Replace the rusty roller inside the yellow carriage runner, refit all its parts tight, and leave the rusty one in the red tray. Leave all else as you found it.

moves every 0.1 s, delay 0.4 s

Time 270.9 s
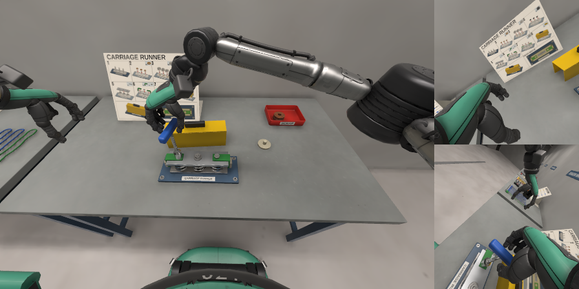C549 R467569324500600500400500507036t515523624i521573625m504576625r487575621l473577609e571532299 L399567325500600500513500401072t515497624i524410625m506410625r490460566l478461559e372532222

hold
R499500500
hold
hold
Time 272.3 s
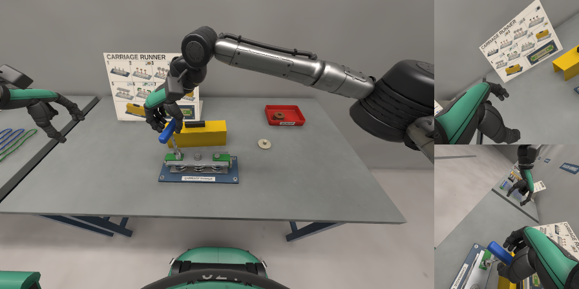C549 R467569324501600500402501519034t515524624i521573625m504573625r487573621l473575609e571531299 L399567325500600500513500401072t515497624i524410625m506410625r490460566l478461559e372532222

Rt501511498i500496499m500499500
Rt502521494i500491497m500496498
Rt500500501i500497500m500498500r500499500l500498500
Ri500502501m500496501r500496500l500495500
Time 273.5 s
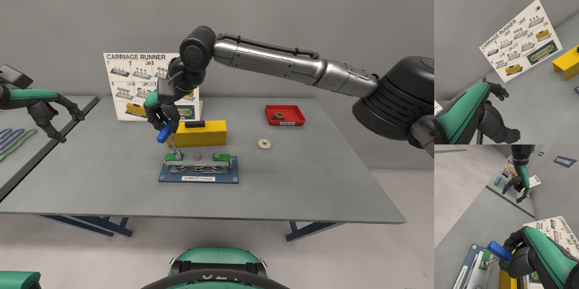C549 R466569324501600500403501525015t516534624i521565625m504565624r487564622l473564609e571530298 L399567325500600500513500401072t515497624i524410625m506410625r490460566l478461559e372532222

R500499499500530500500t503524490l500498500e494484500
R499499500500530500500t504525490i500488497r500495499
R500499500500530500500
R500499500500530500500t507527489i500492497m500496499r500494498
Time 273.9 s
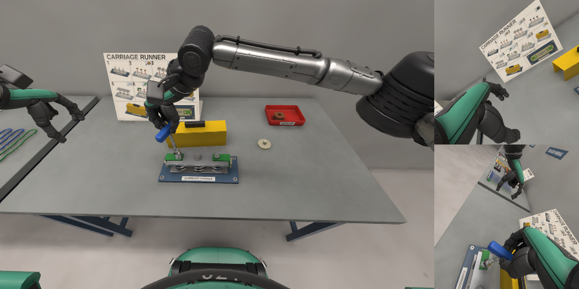C549 R467569324500600500411500546015t515534623i521563625m504564624r488564621l472564609e572526298 L399567325500600500513500401072t515497624i524410625m506410625r490460566l478461559e372532222

R500499499500530500500t509528489r500492497e481488501
R500499499500530500500t510528489l499496499
R500499500499528500500i499495498
R501500500499519500500t512529489r500491497l498495499
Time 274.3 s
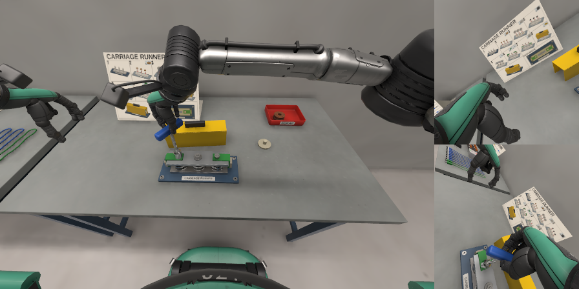C549 R467568324500600501439500579015t511532624i521560624m504564624r488567623l473565610e567521298 L399567325500600500513500401072t515497624i524410625m506410625r490460566l478461559e372532222

R501500499t515530488i500498500m500496499r500490497l498494499
Rt517530488i500499500r500489497l501495499
Rt518530488m500495498r499489496
R501500500499503501500t518530488
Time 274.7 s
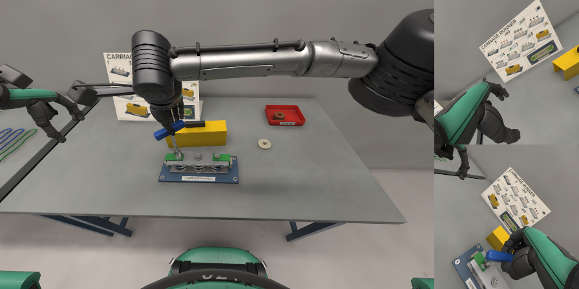C549 R467568324501600501472499596015t507530624i521557623m504564625r488570623l472569610e560518299 L399567325500600500513500401072t515497624i524410625m506410625r490460566l478461559e372532222

R501499500499509501500t518530488i500497499r499489496l502498500
R501499499500514500500t518530488m499494498r499490497
R501499499500512500500t519530487r499490497
Rt521531487i499498499r498489497l502498500
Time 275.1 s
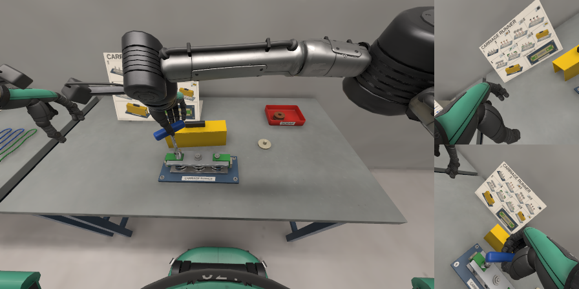C549 R467568324501600501475499597016t508531624i521558624m505565625r489572623l470564609e559518299 L399567325500600500513500401072t515497624i524410625m506410625r490460566l478461559e372532222

Rm499492497r498489497
hold
R501500499500502500500t516523492i500499500m499493498r498492498l501498500
R500500500499495500500t506508498i500499500m500498499r499497500l500499500
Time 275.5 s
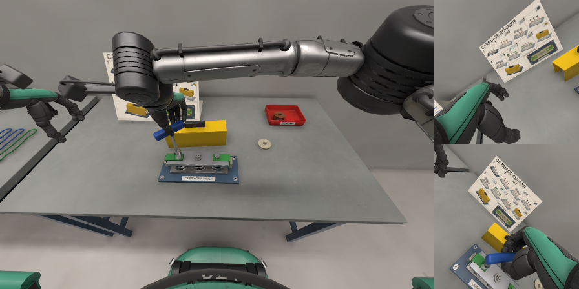C549 R467568324500600501486499599016t508531624i521558623m505567625r489576622l471565609e557518299 L399567325500600500513500401072t515497624i524410625m506410625r490460566l478461559e372532222

R500500500499487500500t500499500i501500500m500501500r500501500l500501500e510501500
R501500500500483501500t500498500i500501500l500502500
R501501499500482501500t499498500i500501500m500502500r501503500l500504500
R500501500500482500500t499498500i500502500m500503500r500503500l500504500
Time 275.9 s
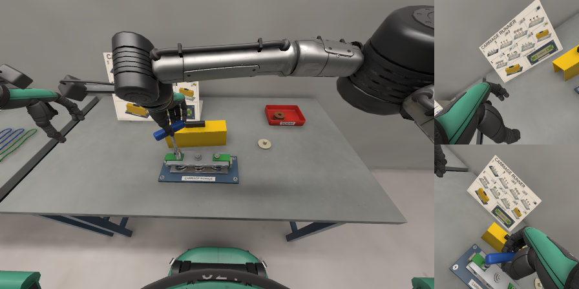C549 R467568324501600502484498599017t508531624i520559624m504567626r489576622l471565610e558518299 L399567325500600500513500401072t515497624i524410625m506410625r490460566l478461559e372532222

R499501500500481500500t501495500i500505500m500504500r500504500l501506500e513504499
R499500500500480500500t504495500i500507501m500501500r499502500
R501500500500481500500t505497500m500499500r499499500l502503500
R501500500499489501500t505499500m500497500r499497500
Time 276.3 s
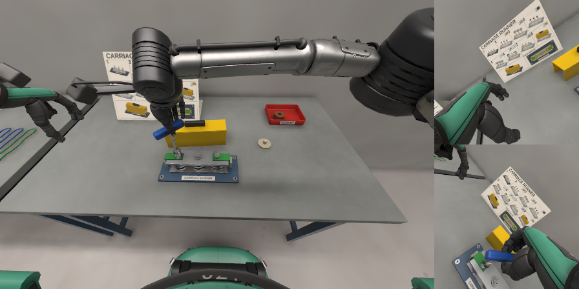C550 R467568324500600501462499593020t508529624i521560624m505569626r489577622l470566610e563519299 L399566325500600500513500401072t515497624i524410625m506410625r490460566l478461559e372532222

Rt504503501i500499501r499497500l501496500
Rt503504501i500496501m499495500r499495500l501495500
R499499499500500500500t501504500i500496500m499495500r499495500l500495500
Rt500505500i500494500m500494500r500495500l500494500
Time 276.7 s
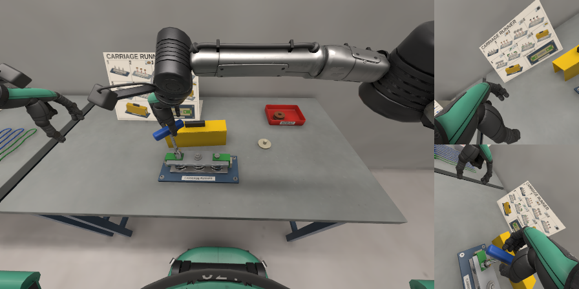C549 R467569324501600501436500577030t512524624i521567625m505571626r489580622l472572610e569522298 L399567325500600500513500401072t515497624i524410625m506410625r490460566l478461559e372532222

R500500500t500505500i500493500m500494500r500494500l500494500
Rm500494500r500494500l500494500
Rt500499499i500499499m500494499r500494500l500494500
Rt501512496i500494497m500498498r500491500l500495500
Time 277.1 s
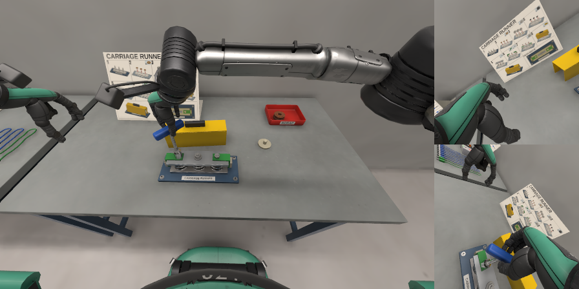C549 R467569324500600500435500576022t515528625i521564626m504565626r487574622l472567610e569522298 L399567325500600500513500401072t515497624i524410625m506410625r490460566l478461559e372532222

Rt502524492i499489496m500497498r500488500
Rt503533488i499485495m500495497r500489500l501498499
Rt503530489l501497499
R500498500500498500500t503530488r501494498
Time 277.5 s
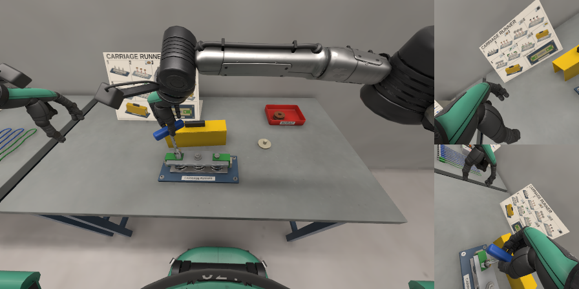C549 R467569324500600500435500576018t515527625i521560626m504560626r488567622l472560610e569522298 L399567325500600500513500401072t515497624i524410625m506410625r490460566l478461559e372532222

R500496500500497500500r501492497
R501492500500498500500i500485494
R501488500r501493497
R500484500
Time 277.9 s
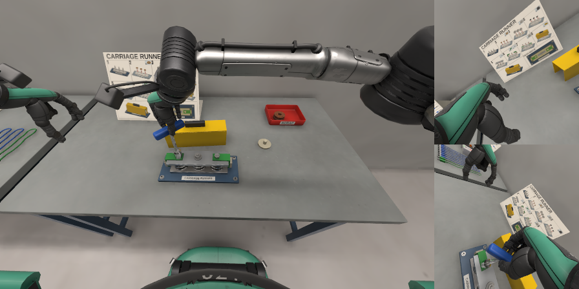C549 R467569324500600500435500576015t515530625i520559626m503560625r487560623l472559610e569522298 L399567325500600500513500401072t515497624i524410625m506410625r490460566l478461559e372532222

R500484499
R500492498500500500500
R500498500t500528489i498483493r500495498
hold
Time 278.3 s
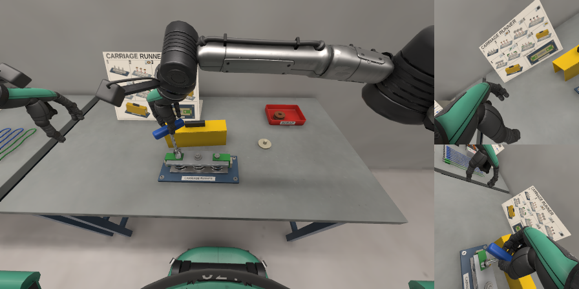C550 R467567324501600500432501574014t516530625i521560626m503560625r487559623l472558609e569521298 L399567325500600500513500401072t515497624i524410625m506410625r490460566l478461559e372532222

hold
R505494501500501500500
R512489503500503500500t499528489m501495498l500499500e509494497
R528491509500506500500e522495494
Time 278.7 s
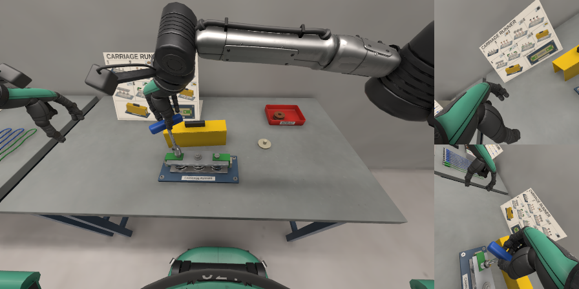C549 R467563324500600500432500574014t517531624i521561626m503560625r487558622l473557609e569520298 L399567325500600500513500401072t515497624i524410625m506410625r490460566l478461559e372532222

R542496514500509500500e535498490
R550500517500511501500e539501487
R550499518500511501500t498527489
R550500517500511500500
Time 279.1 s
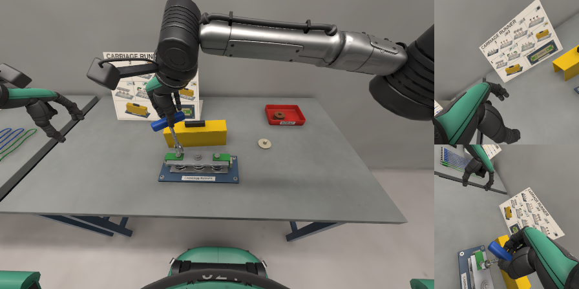C549 R470561325500600500435500576014t517531624i520561626m504560625r487558622l473556609e574519297 L399567325500600500513500401072t515497624i524410625m506410625r490460566l478461559e372532222

R550499517500511499500
R550499517500511499500
R549500518500511500500e530502480
R549501517500511500500t497527489e527503480
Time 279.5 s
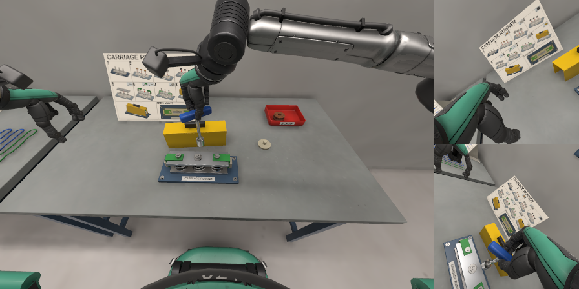C549 R491561333499600500447499585014t516531624i520561626m504560625r487558622l472556609e590520291 L399567325500600500513500401072t515497624i524410625m506410625r490460566l478461559e372532222

R549503517500511500500e526504479
R547510516501510500500e523508480
R545519516501510500500e519510482
R544524515500510500500e517512483
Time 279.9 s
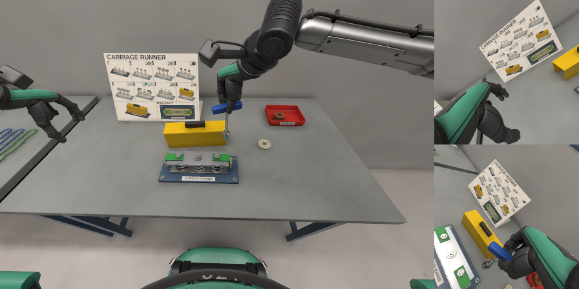C549 R512561340499600501462499593014t516531624i520561626m504560625r487558622l472556609e603522282 L399567325500600500513500401072t515497624i524410625m506410625r490460566l478461559e372532222

R544524515500510500500e515509483
R544525515500510500500
R541524514501509500500
R528524509500506500500t496527489m500496499r501495498
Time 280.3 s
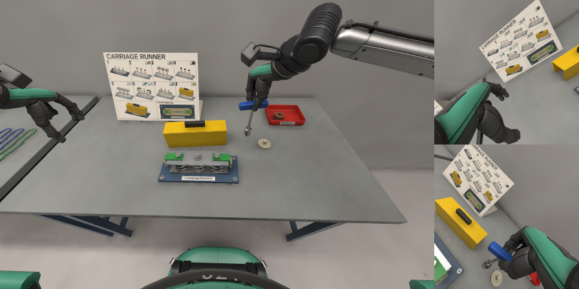C549 R532567347498600502477498597014t516531624i520561626m504560625r487558622l472556609e611526274 L399567325500600500513500401072t515497624i524410625m506410625r490460566l478461559e372532222

R514518505500503500500
R504510502
hold
hold
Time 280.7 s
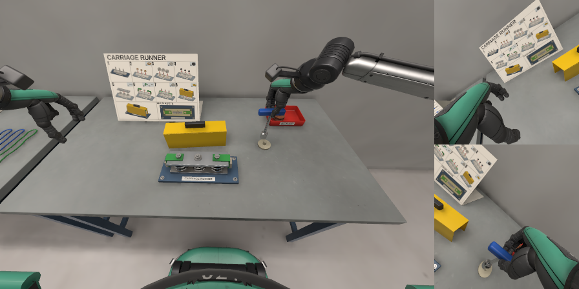C549 R548577353498600502489498599014t516531624i520561626m504560625r487558622l472556609e615530269 L399567325500600500513500401072t515497624i524410625m506410625r490460566l478461559e372532222

hold
hold
hold
hold
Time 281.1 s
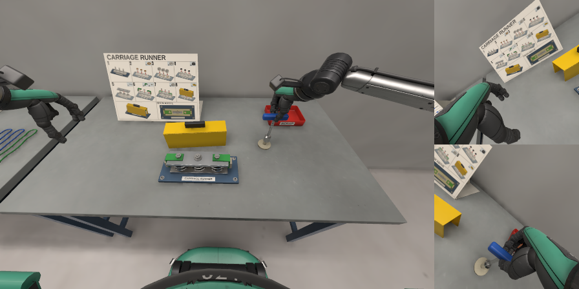C549 R552582354498600502491498600014t515531624i519561626m504560625r487558622l472557609e616532268 L399567325500600500513500401072t515497624i524410625m506410625r490460566l478461559e372532222

R500498499
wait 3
R499501500t495527489l501499499
R498503500
R498504500
